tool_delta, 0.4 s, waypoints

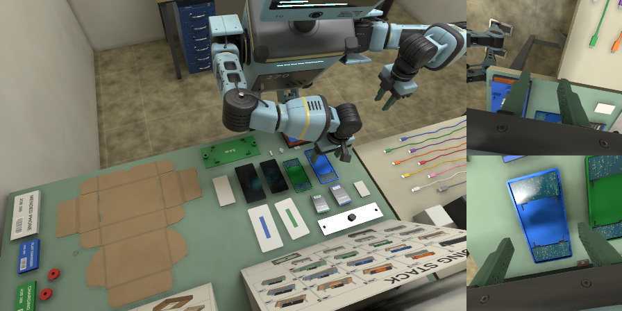R 324 808 491, 0 100 0, -96 0 -30, 83. L 516 695 644, 0 100 0, 28 0 -96, 36. Base. Camera 867, 0 85 52, 100 0 0

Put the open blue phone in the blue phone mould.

R500500500500500500497 L500500500 B500500500
